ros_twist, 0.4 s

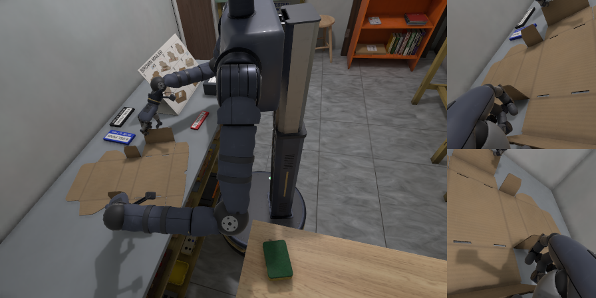R 500 -98 829, 8 11 -99, 54 83 14, 28, tips 16 18 106, 16 78 108, 6 44 74, -10 40 66, -21 40 60. L 487 320 828, 9 -10 -99, -59 80 -14, 28, tips 16 -18 106, 16 -78 107, 6 -43 74, -10 -40 66, -22 -39 60. Base. Camera 55 734 1583, 10 -67 -73, -99 -2 -12

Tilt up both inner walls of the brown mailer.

right_twist: {linear: {x: -0.007, y: -0.027, z: 0.025}, angular: {x: 0.00, y: 0.00, z: 0.00}}
right_gripper: {position: 0.029}
right_thumb: {thumb_x: 0.004, thumb_y: -0.002, thumb_z: 0.000}
right_index: {index_x: 0.000, index_y: 0.000, index_z: 0.000}
right_middle: {middle_x: 0.000, middle_y: 0.000, middle_z: 0.000}
right_ring: {ring_x: 0.000, ring_y: 0.000, ring_z: 0.000}
right_little: {little_x: 0.000, little_y: 0.000, little_z: 0.000}
left_twist: {linear: {x: -0.009, y: 0.025, z: 0.024}, angular: {x: 0.00, y: 0.00, z: 0.00}}
left_gripper: {position: 0.029}
left_thumb: {thumb_x: 0.003, thumb_y: 0.002, thumb_z: 0.000}
left_index: {index_x: 0.000, index_y: 0.000, index_z: 0.000}
left_middle: {middle_x: 0.000, middle_y: 0.000, middle_z: 0.000}
left_ring: {ring_x: 0.000, ring_y: 0.000, ring_z: 0.000}
left_little: {little_x: 0.000, little_y: 0.000, little_z: 0.000}
cmd_vel: {linear: {x: 0.000, y: 0.000}, angular: {z: 0.000}}
